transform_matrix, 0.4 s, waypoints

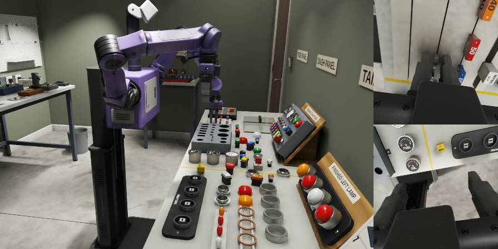R 431 -311 304, 0 0 -100, 0 -100 0, 94. L 414 316 33, 0 0 -100, 100 0 0, 18. Base. Camera 535 -1384 520, -16 94 -29, 99 17 1
right matrix: 1.000 0.000 0.000 0.431 0.000 -1.000 0.000 -0.311 0.000 0.000 -1.000 0.304; gripper: 0.094
left matrix: -0.001 1.000 0.000 0.414 1.000 0.001 -0.001 0.316 -0.001 0.000 -1.000 0.033; gripper: 0.018
base: 0.000 0.000 0.000

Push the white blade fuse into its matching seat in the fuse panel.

right matrix: 1.000 0.000 0.000 0.430 0.000 -1.000 -0.001 -0.311 0.000 0.001 -1.000 0.304
left matrix: -0.001 1.000 0.000 0.414 1.000 0.001 -0.001 0.317 -0.001 0.000 -1.000 0.033; gripper: 0.000
